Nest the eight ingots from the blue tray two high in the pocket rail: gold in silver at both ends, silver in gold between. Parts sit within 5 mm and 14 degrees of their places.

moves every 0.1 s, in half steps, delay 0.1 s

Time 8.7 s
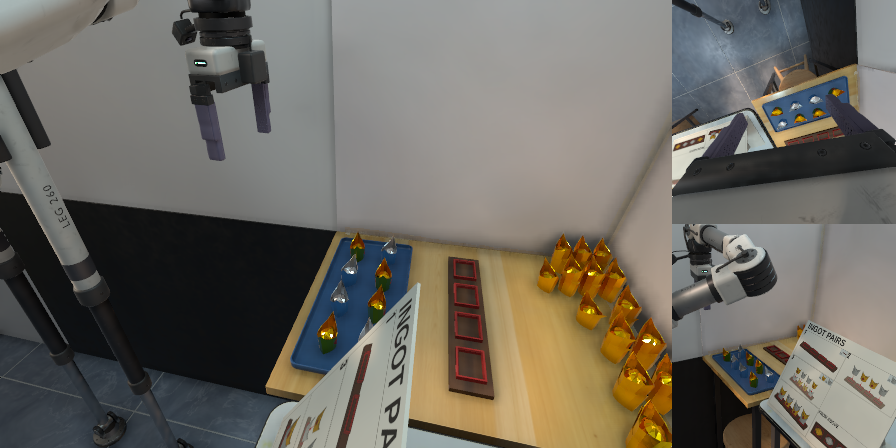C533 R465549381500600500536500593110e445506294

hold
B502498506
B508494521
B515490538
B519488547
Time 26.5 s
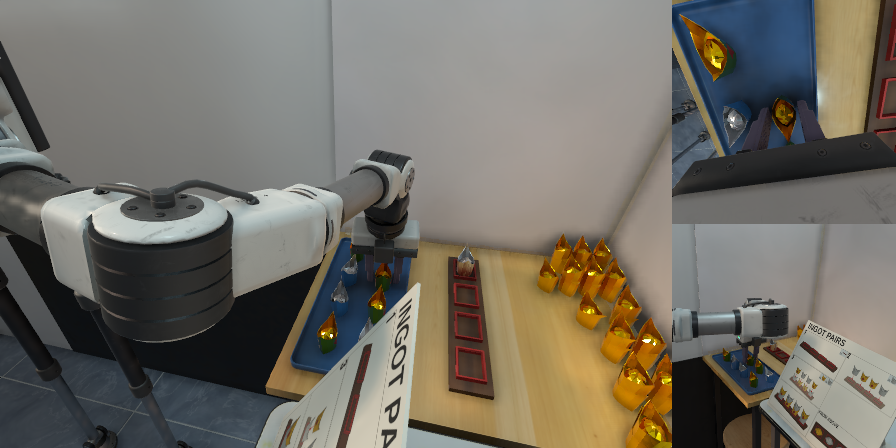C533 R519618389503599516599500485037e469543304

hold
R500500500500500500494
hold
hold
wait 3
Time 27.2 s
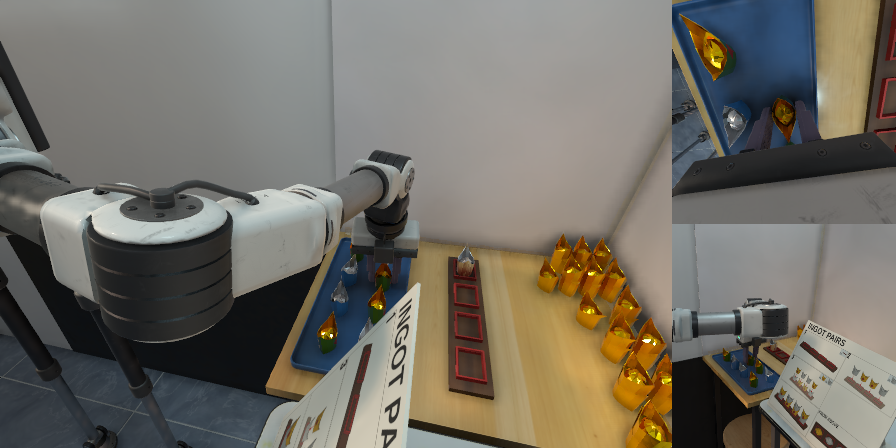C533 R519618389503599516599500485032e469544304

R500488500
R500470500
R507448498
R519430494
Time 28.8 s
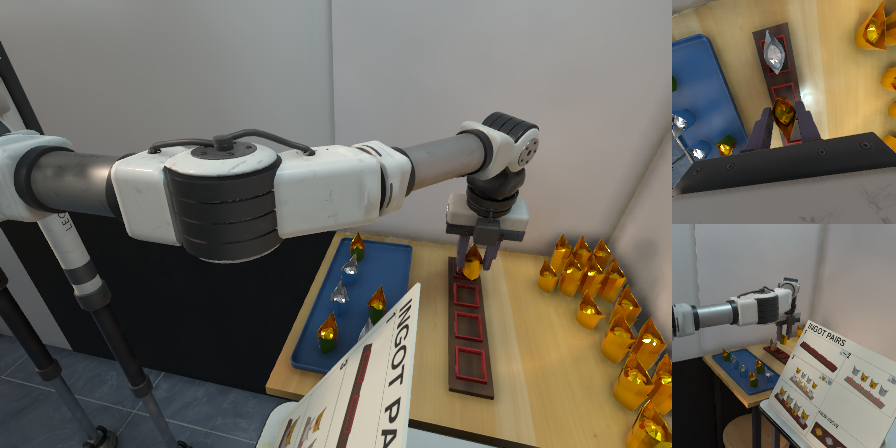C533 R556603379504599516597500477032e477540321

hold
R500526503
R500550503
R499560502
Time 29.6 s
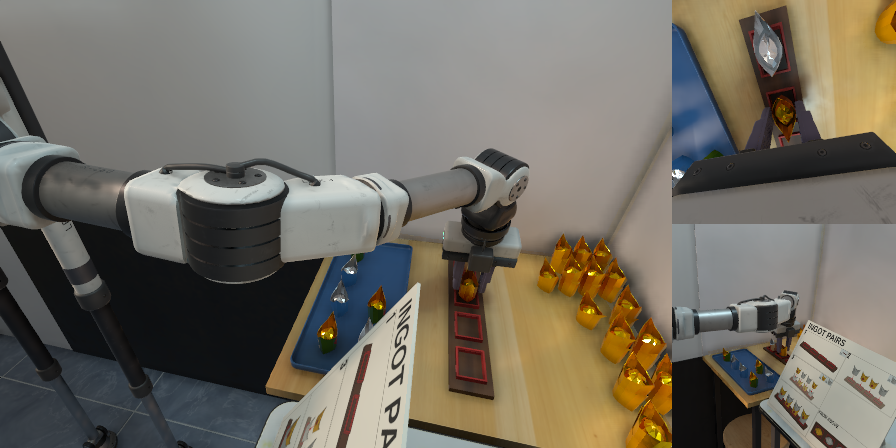C533 R556616379504599516597500476032e477546322

hold
hold
R500500500500500500506
hold
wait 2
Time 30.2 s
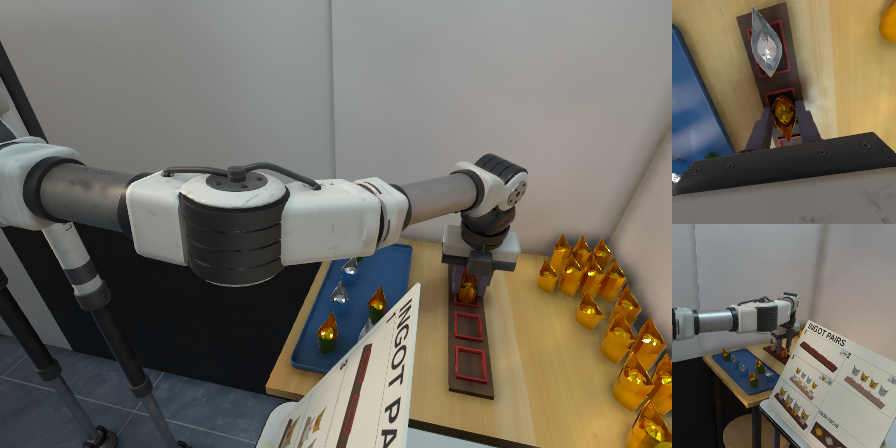C533 R556618379504599516597500477032e477547323

hold
hold
R500496500
R500474500
R496452499
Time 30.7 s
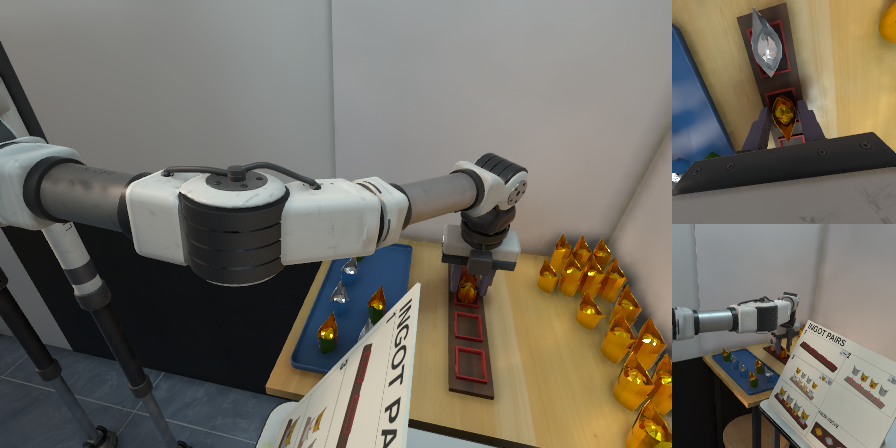C533 R556617379504599516597500477038e477547323

R468446494497502500500
R439454485493504502500
R418472480493506502500
R409490478492506504500
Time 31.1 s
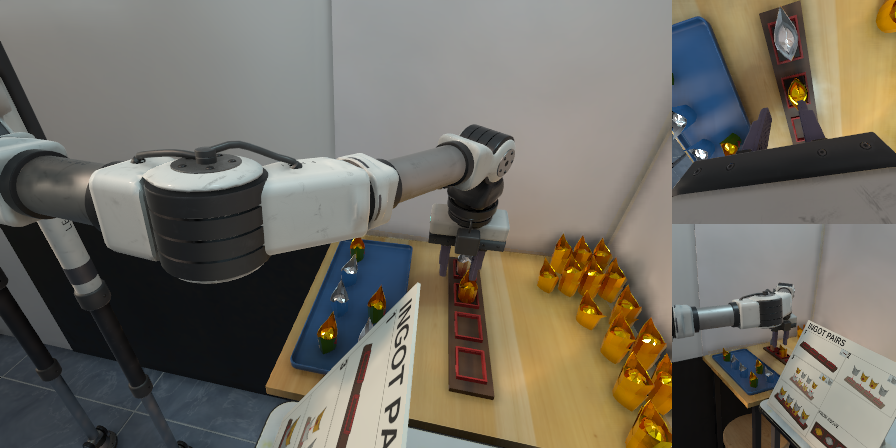C533 R550607377504599514597500475038e475540316

R403502476492506504500
R402506478492506504500
R408506477489506505500
R418504480489504505500
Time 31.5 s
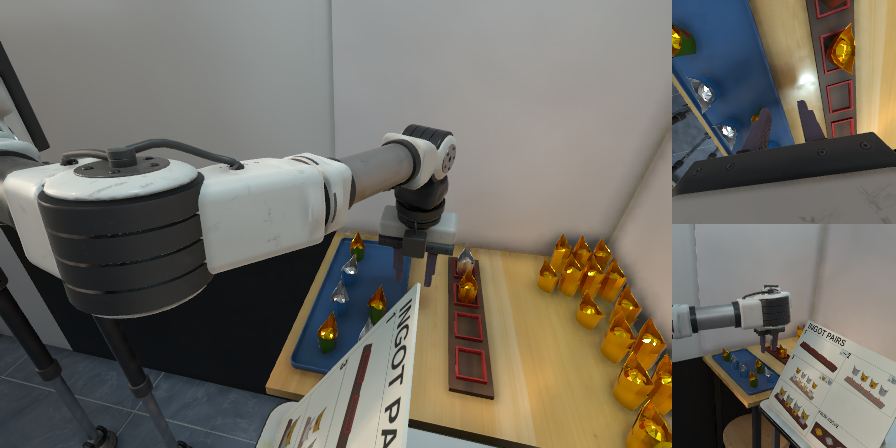C533 R527606372503600507595499470038e467535302

R435504484492504504500
R454504489494506505500
R475502494
R491502499499500502500
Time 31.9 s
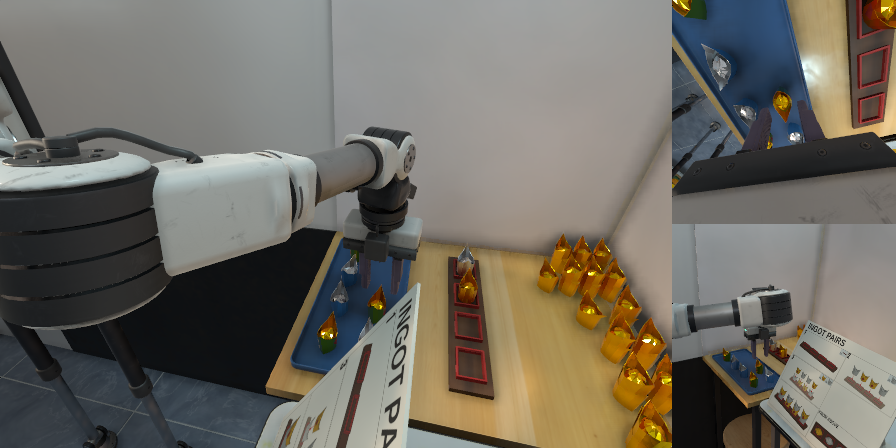C533 R515607369500600501594500467038e463531296

hold
hold
R500520500
R501538498
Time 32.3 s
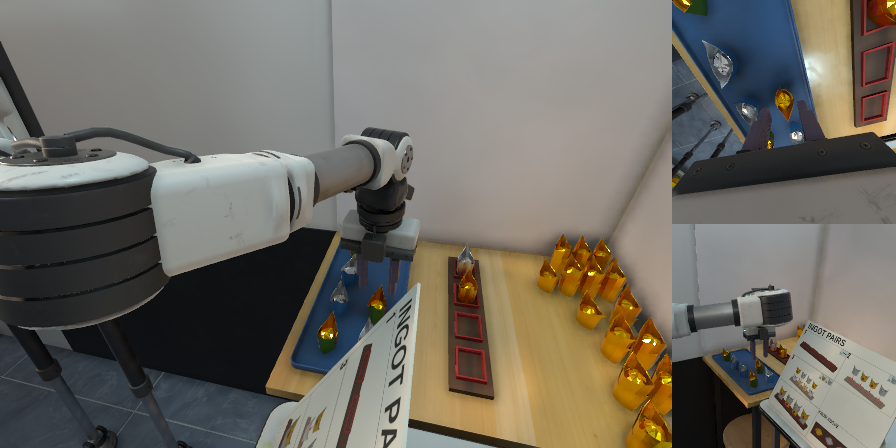C533 R515607369500600501594500467038e462531296

R501546498
R501540498
R500530500
R500522500e503520502
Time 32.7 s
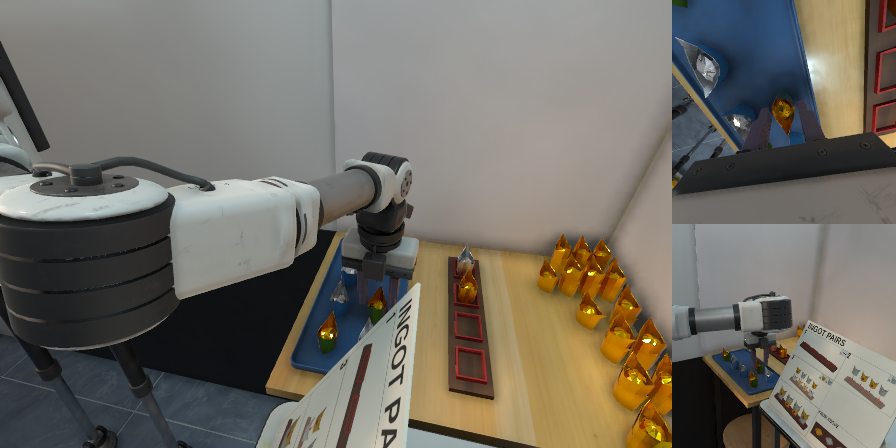C533 R515616369500600501594500467038e463536296

hold
R500502500
hold
hold
R500500500500500500493
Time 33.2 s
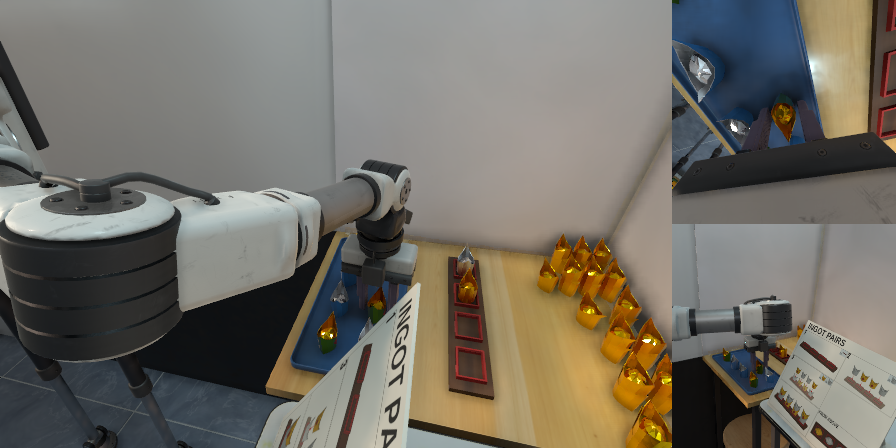C533 R515618369500600501594500467038e464538296

hold
hold
hold
R500496500
R500480500
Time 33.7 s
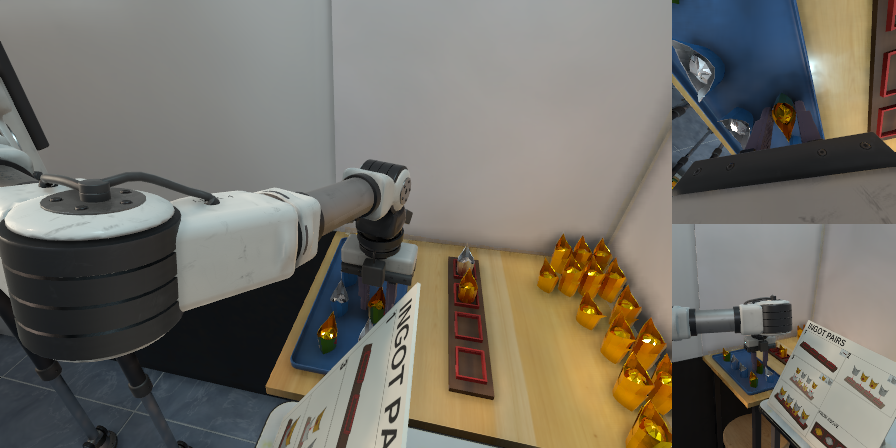C533 R515618369500600501594500467031e464538296

R503460500
R512438497500498500500
R528428493
R557448487500496500500
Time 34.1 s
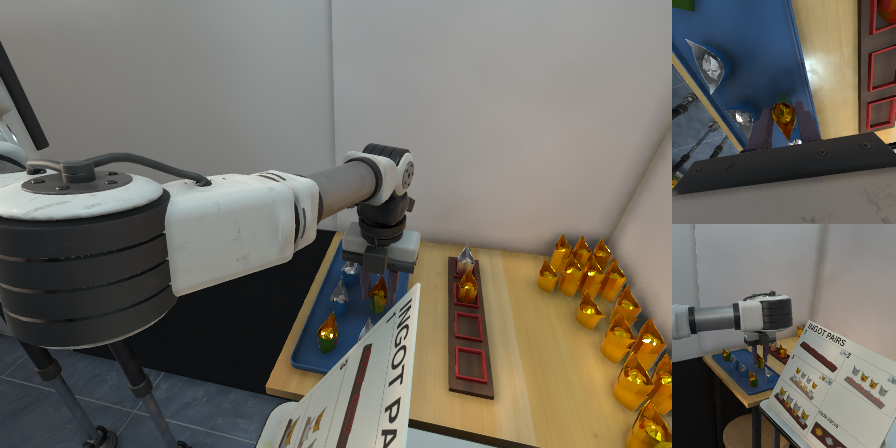C533 R516610368500600501595500468031e463534296

R583474481500496500500
R594492480500496500500
R595498478500494500500
R590500479498494499500
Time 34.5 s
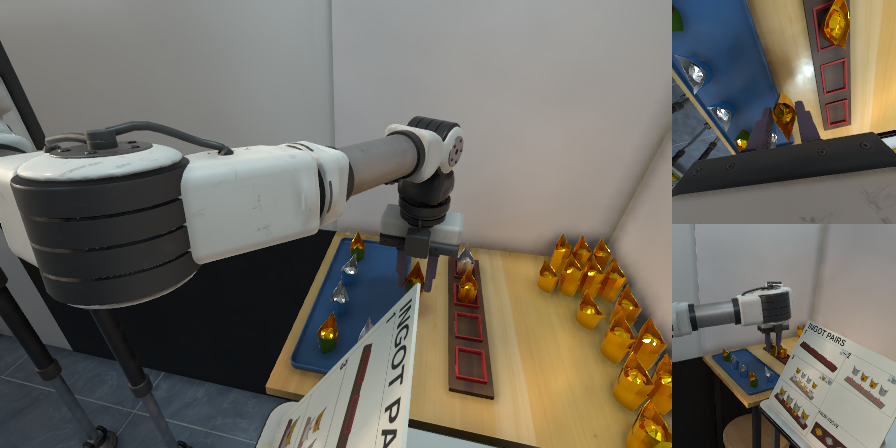C533 R529603365500600501595500470031e467532301

R581500480498494499500
R565500486
R547502490501496498500
R525500493
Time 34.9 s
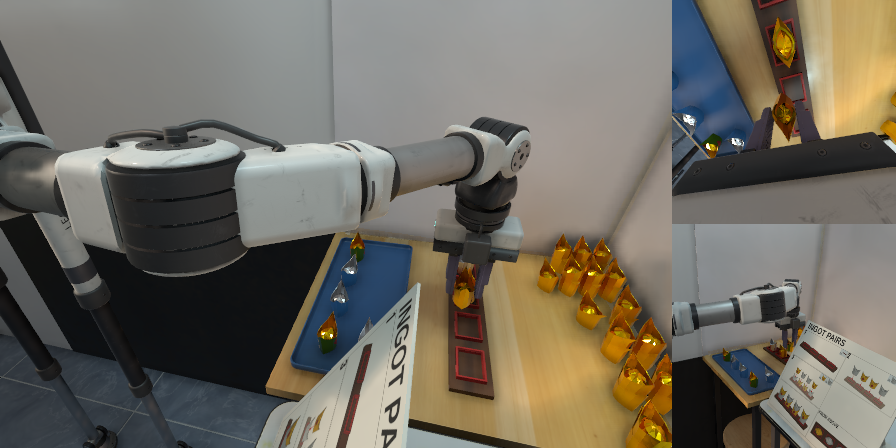C533 R549603361499600501597501474031e473535312

hold
R501500498498500499500
hold
hold
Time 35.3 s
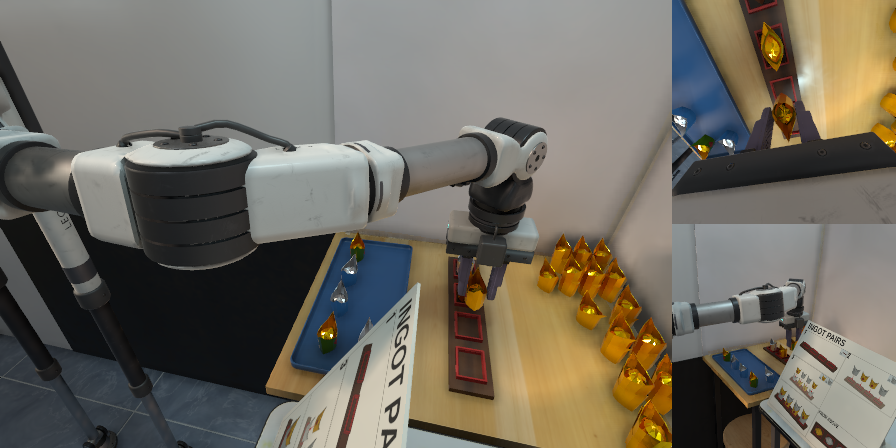C533 R552603360500600501597500475031e474536314

hold
R502526501
R502550501
R500560500
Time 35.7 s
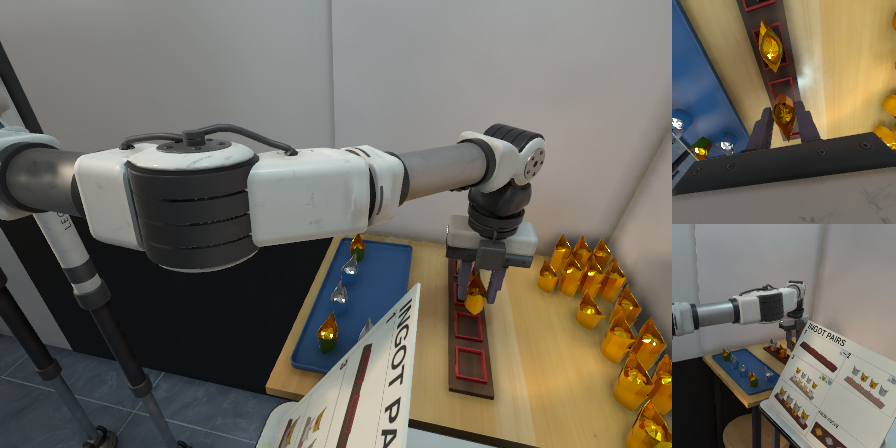C533 R552605360500600501597500475031e474537314

R500552500
R500540500
R500528500
R500514500
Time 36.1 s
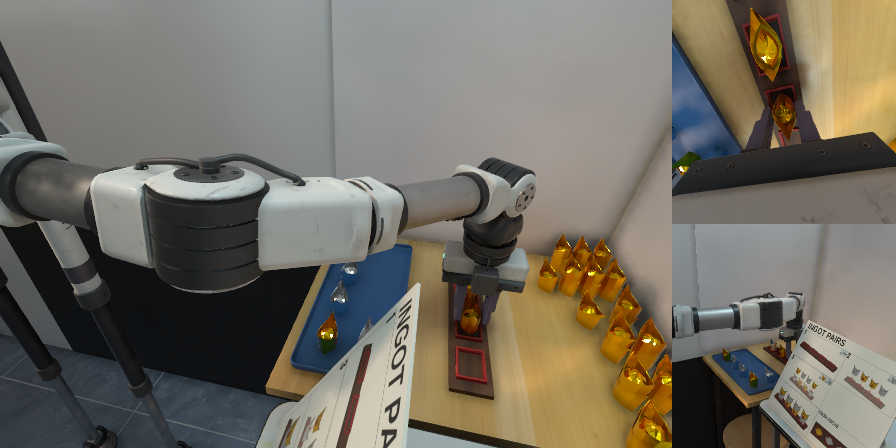C533 R552617360500600501597500475031e474542315

hold
hold
R500500500500500500506
hold
hold
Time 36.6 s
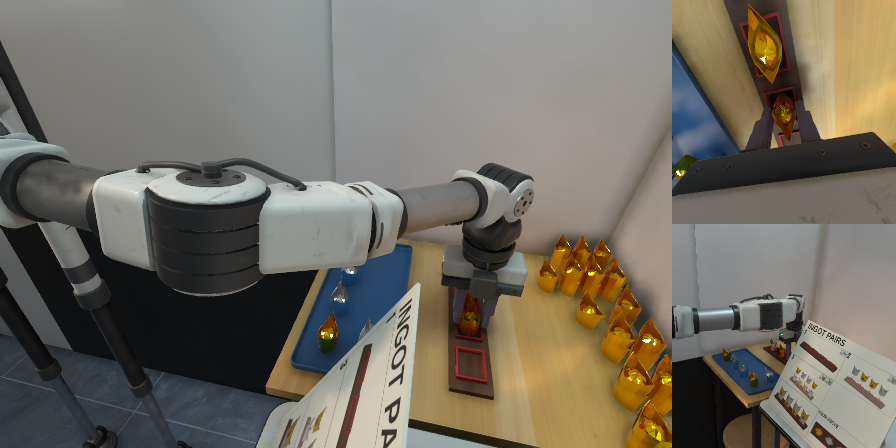C533 R552618360500600501597500475032e474543315

hold
R500496500
R500474500
R494452498
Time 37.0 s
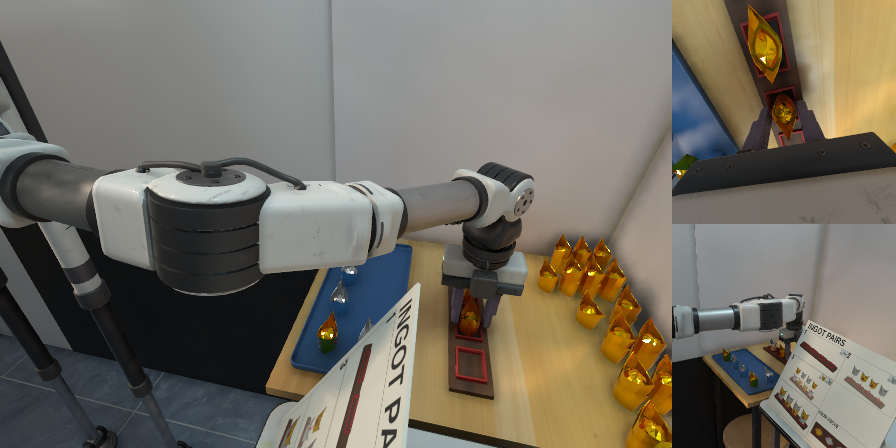C533 R552617360500600501597500475037e474543315

R469448492497498500500
R437456484494494501500
R417474479493492502500
R408490477493492502500
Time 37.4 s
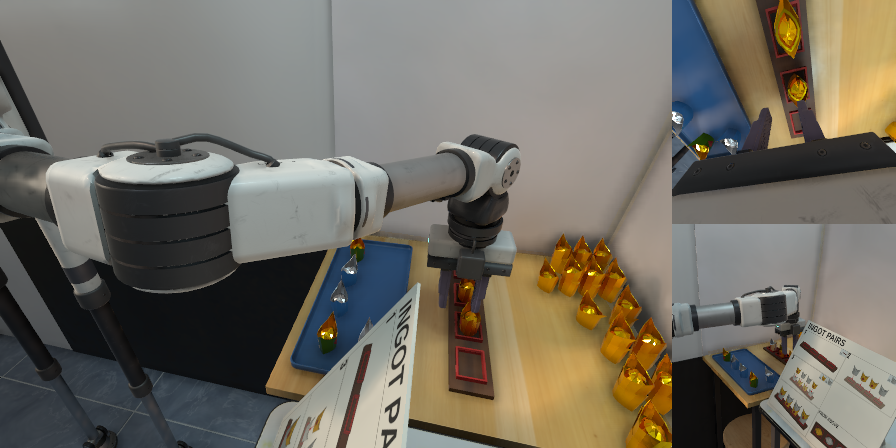C533 R543607358500600498598499478037e471536308

R404500475492490501500
R404504475490490503500
R409504476490492503500
R417504479492492504500
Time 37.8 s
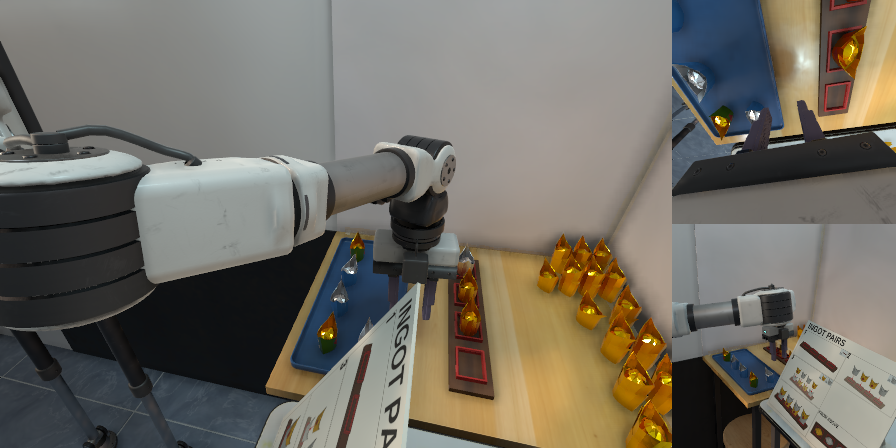C533 R523607353500600492599499485037e462531295

R435504484492492504500
R454502489493492502500
R476502492
R492500497499498502500
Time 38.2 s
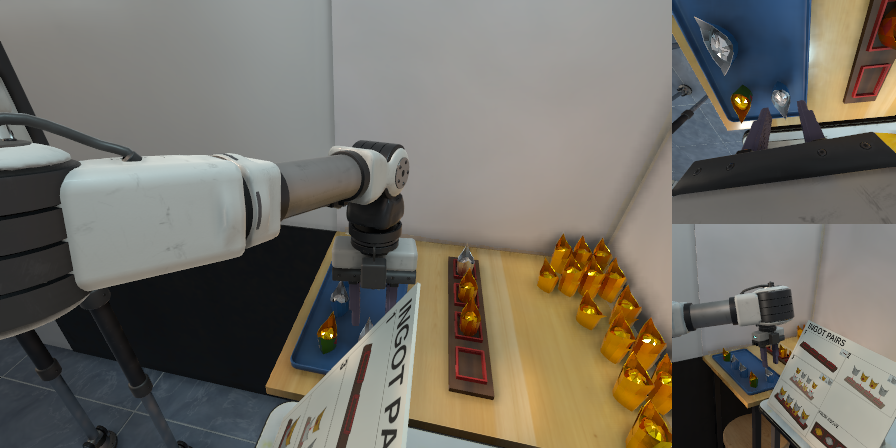C533 R510607349499599487600499491037e456527289

hold
hold
R498520499
R498540499500498500500
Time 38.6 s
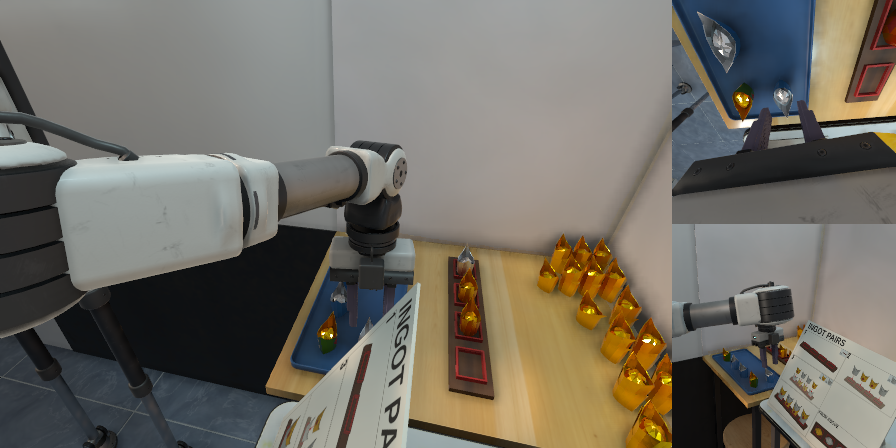C533 R510607349499599486600500491037e456527288

R498548499
R501542498500498500500
R500530500
R500520500
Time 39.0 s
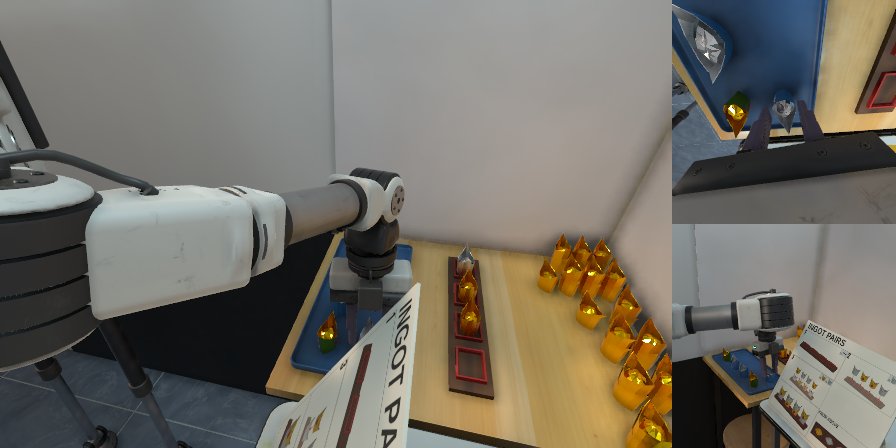C533 R510616349499599486600500492037e457531289

R500512500
R500504500
hold
hold
R500500500500500500494
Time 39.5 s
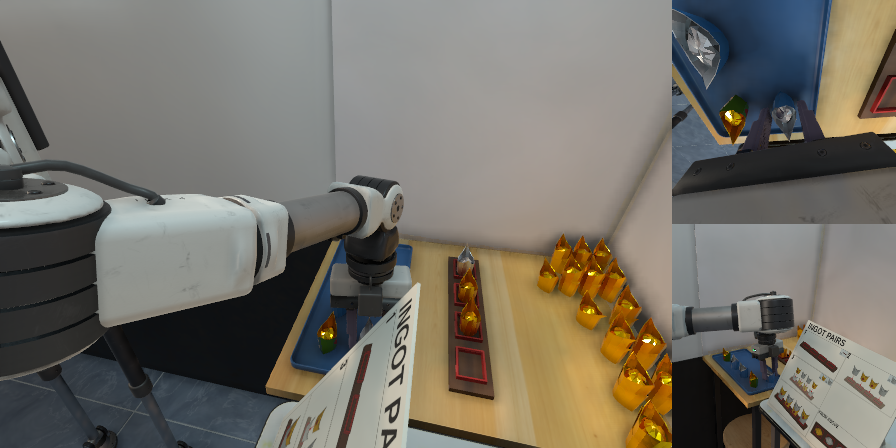C533 R510619349499599486600500492037e457533289

hold
hold
hold
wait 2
R500488500
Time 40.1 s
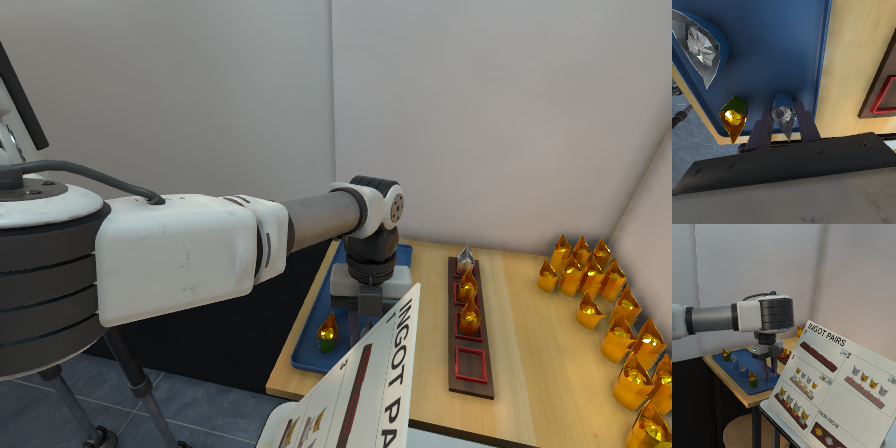C533 R510619349499599486600500492031e457533289

R500468500
R507448498
R521432495500502500500e498472503
R543438492500506500500e508478513
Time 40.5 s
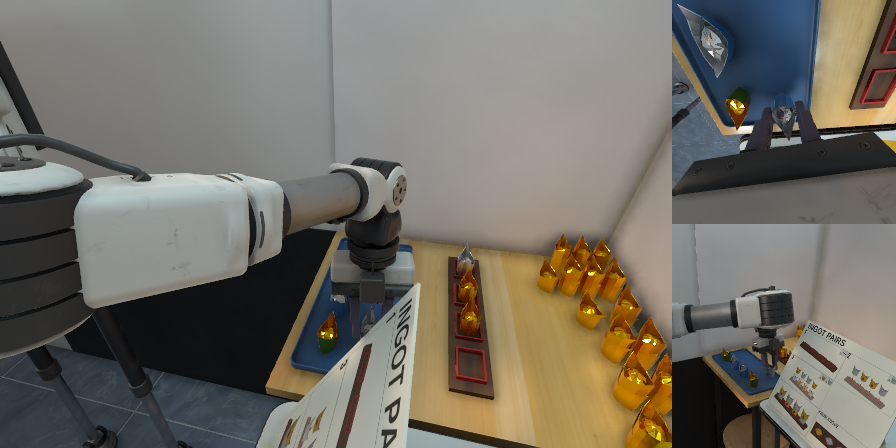C533 R510612349499599486600500492031e456529289

R571462488500508500500e523494527
R590482482500510500500e533506536
R597496479500510500500e537516542
R594500480498510499500
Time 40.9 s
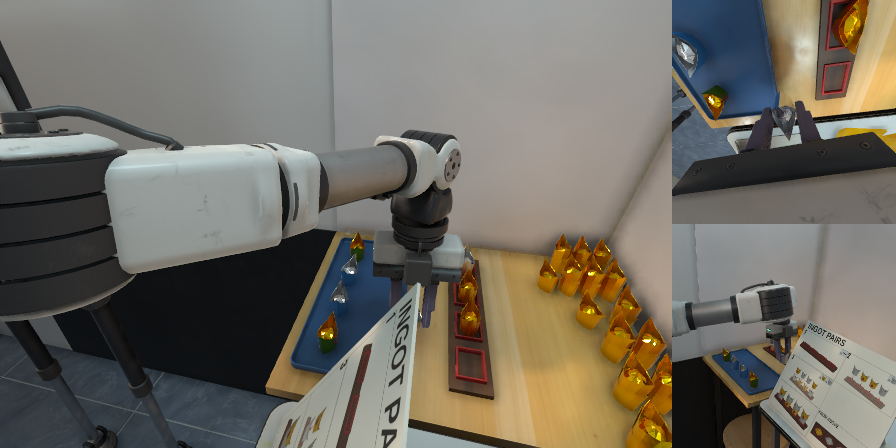C533 R527603346498599487599500486031e460527293

R587502482498510499500
R573500484500510500500
R557500487501510498500
R536502492500508497500
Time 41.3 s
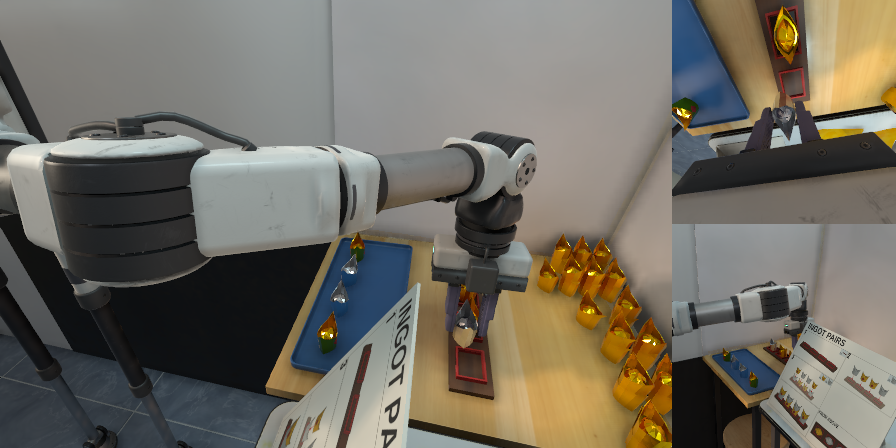C533 R544603342496599487598501478031e468531304

hold
R503500500
hold
hold
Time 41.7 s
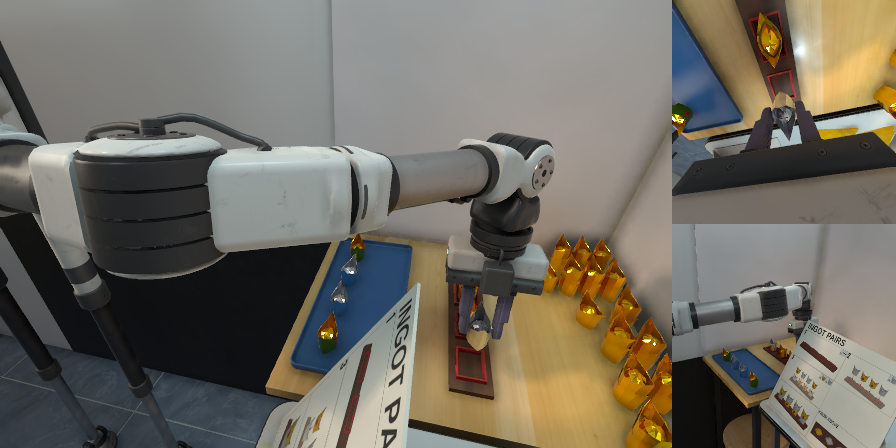C533 R547603341497599487597500476031e470532307

R500526500
R501552498
R501560498
R502552501
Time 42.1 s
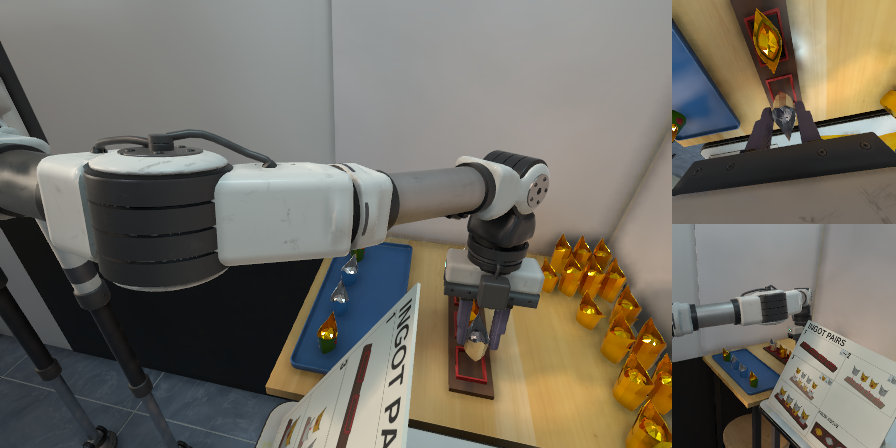C533 R547610341497599486597500476031e470535307

R499538502
R500528500
R501514498
hold
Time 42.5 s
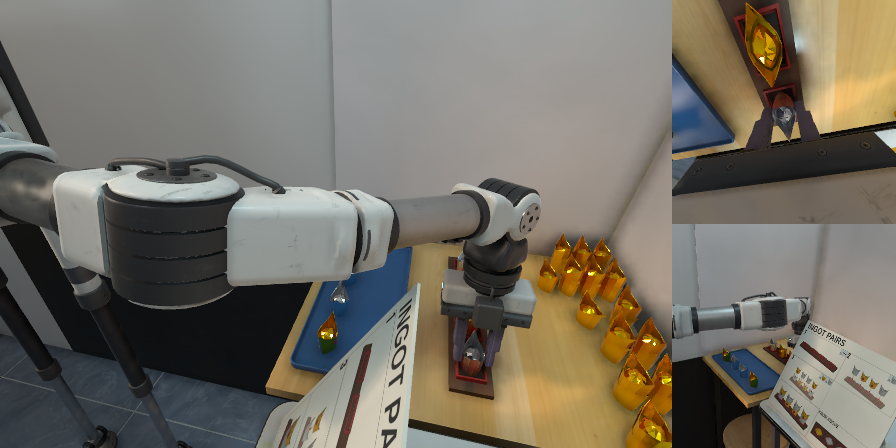C533 R547617341497599487597500476031e471540308

hold
R500500500500500500506
hold
hold
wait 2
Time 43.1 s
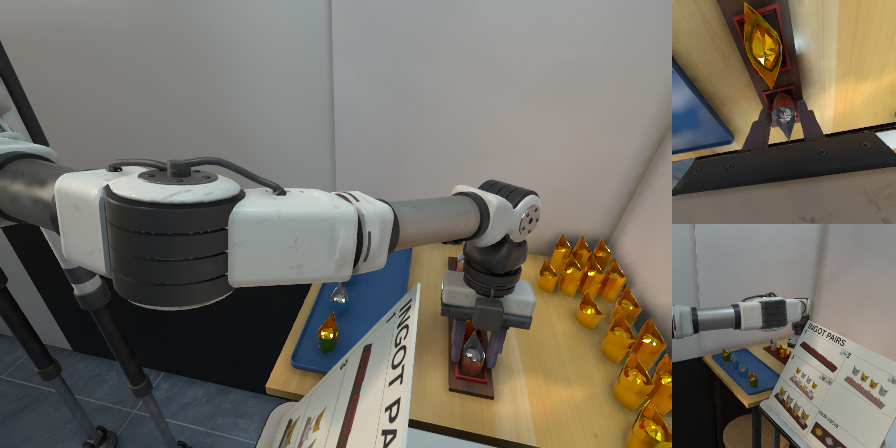C533 R547618341497599487597500476037e471540308

hold
R500486500
R500460500
R482446504
R450448511500502500500
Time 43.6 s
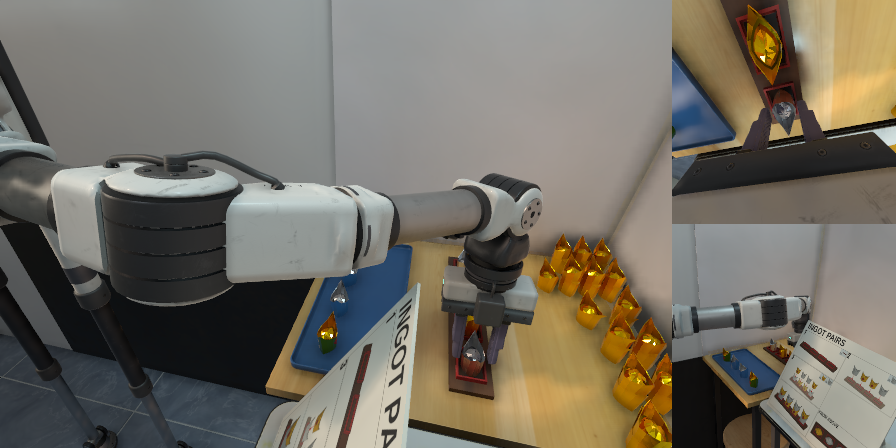C533 R547614341497599486597500476037e471538307

R425464517
R410482521500504500500
R403496524500506503500
R402502522500508503500
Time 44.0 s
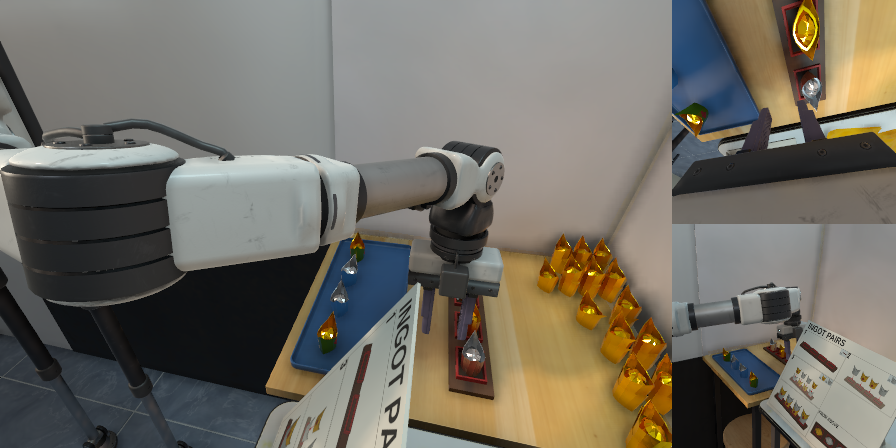C533 R533606345497599486597499474037e464530298

R400504521500508500500
R400504521500506500500
R405504522500506503500
R412504522500506503500
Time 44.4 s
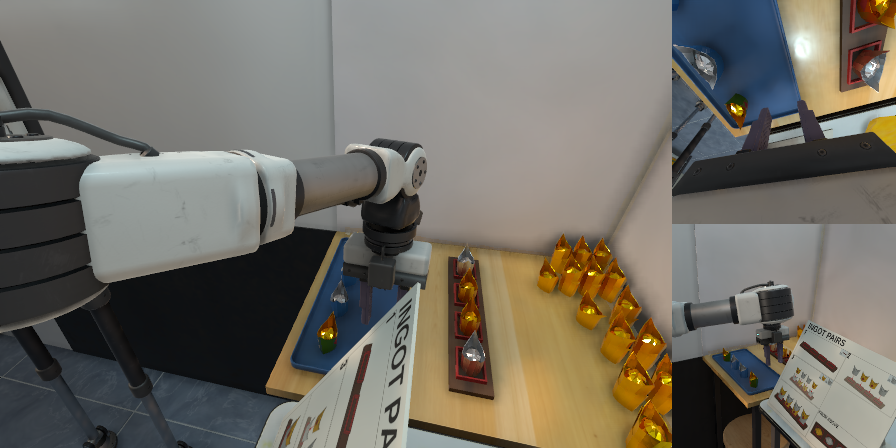C533 R512606349497599486595499469037e457526290

R424504519502506501500e481500481
R442504515502506501500
R464502508
R485502504
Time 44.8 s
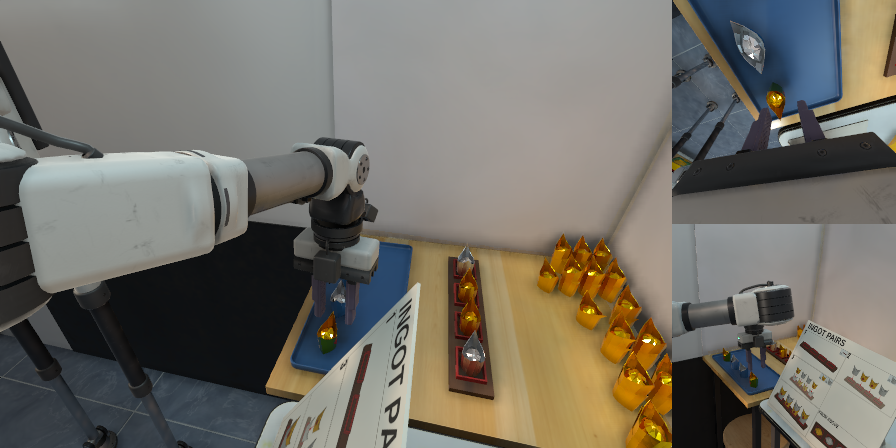C533 R496607353496599487594499465037e452525286

hold
hold
R498520499500498500500
R497540498500496500500
